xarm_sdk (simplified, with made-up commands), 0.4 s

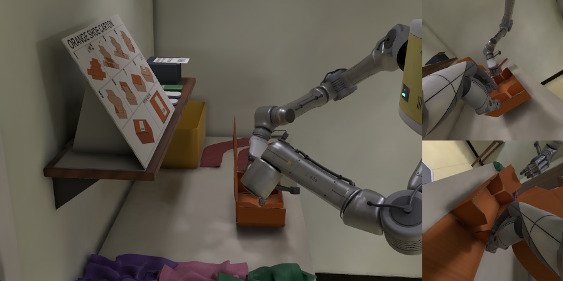R 543 -265 57, 35 -1 -94, 5 100 0, 0, tips 18 40 122, 20 53 123, 7 49 68, -11 47 60. L 535 72 166, -2 -44 -90, 5 90 -44, 25, tips 15 -30 134, 25 -71 135, 6 -72 135, -11 -73 131. Base. Camera 673 1338 803, 0 -94 -35, -100 -1 1
right.set_servo_cartesian([542.9, -265.0, 57.1, 179.7, 20.5, 176.8])
right.set_gripper_position(0)
right.move_thumb(18.0, 39.9, 121.7)
right.move_index(20.0, 53.3, 123.2)
right.move_middle(7.3, 48.8, 67.5)
right.move_ring(-10.9, 47.0, 60.1)
left.set_servo_cartesian([534.9, 72.0, 165.8, -153.8, 0.3, 176.9])
left.set_gripper_position(205)
left.move_thumb(15.3, -30.3, 133.7)
left.move_index(24.5, -71.4, 134.9)
left.move_middle(6.5, -71.6, 134.9)
left.move_ring(-10.9, -72.7, 131.1)
base.move(0.0, 0.0, 0.0)

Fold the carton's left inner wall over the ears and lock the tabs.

right.set_servo_cartesian([542.0, -265.2, 54.3, 179.8, 20.2, 176.8])
right.move_thumb(19.0, 57.1, 114.6)
right.move_index(23.9, 35.0, 110.6)
right.move_middle(7.3, 48.0, 68.1)
right.move_ring(-10.9, 47.1, 60.2)
left.set_servo_cartesian([536.5, 99.0, 152.8, -144.2, 0.0, 177.0])
left.set_gripper_position(212)
left.move_thumb(15.6, -29.3, 133.7)
left.move_index(24.5, -72.0, 135.0)
left.move_middle(6.4, -71.7, 134.9)
base.move(0.0, 0.1, 0.0)
